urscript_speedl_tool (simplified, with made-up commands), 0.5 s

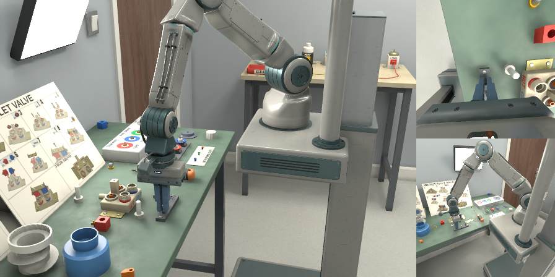R -116 573 999, 0 100 0, -97 0 23, 5. Base. Camera 603, 0 36 93, 100 0 0

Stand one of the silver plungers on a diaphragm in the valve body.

speedl(in_tool([-0.054, 0.137, -0.136, 0.01, -0.02, 0.00]), a=5)
rq_move(255)
set_base([0.000, 0.000, 0.000])
